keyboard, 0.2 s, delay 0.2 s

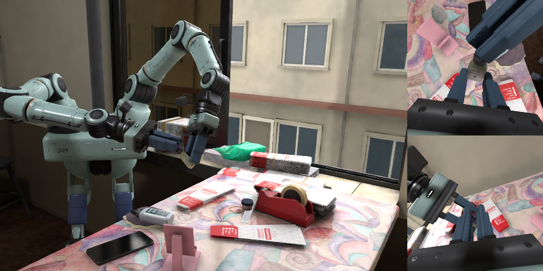R -74 256 931, 95 18 -25, -30 31 -90, 13. L -26 299 943, -27 88 -40, -44 26 86, 31. Camera 485, 0 24 97, 100 -2 0

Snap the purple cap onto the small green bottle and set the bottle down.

R> x13 L> d4 f5 w1 x6
